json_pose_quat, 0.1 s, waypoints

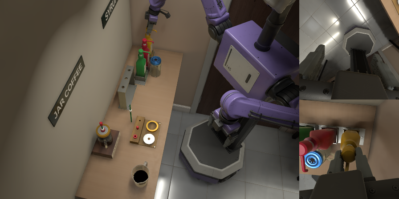R 283 -625 253, 20 -8 -98, -42 -91 -1, 27. L 410 223 410, 0 0 -100, 0 -100 0, 94. Base. Camera 868 485 1280, -27 -50 -82, -89 46 1
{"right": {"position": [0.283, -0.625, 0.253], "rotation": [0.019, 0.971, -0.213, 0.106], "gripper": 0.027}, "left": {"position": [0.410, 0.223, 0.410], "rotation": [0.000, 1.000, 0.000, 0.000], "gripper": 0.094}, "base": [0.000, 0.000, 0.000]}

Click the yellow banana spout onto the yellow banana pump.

{"right": {"position": [0.283, -0.626, 0.243], "rotation": [0.018, 0.972, -0.213, 0.102], "gripper": 0.000}, "left": {"position": [0.409, 0.223, 0.410]}}
